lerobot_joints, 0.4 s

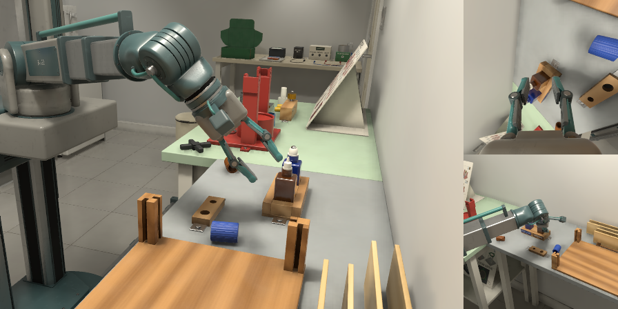R joints 34 98 82 97 34 -74 29, 717 -297 109, 61 23 -76, -68 -34 -65, 42. Torso joints 554. Camera 833 -936 345, -24 91 -33, 96 27 4
{"j1.pos": 33.5, "j2.pos": 97.8, "j3.pos": 82.4, "j4.pos": 96.9, "j5.pos": 33.7, "j6.pos": -74.0, "j7.pos": 28.7, "grip.pos": 44, "t1.pos": 553.8}

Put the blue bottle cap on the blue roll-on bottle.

{"j1.pos": 29.6, "j2.pos": 99.6, "j3.pos": 126.7, "j4.pos": 140.7, "j5.pos": 10.4, "j6.pos": -93.6, "j7.pos": -5.7, "grip.pos": 44, "t1.pos": 553.8}
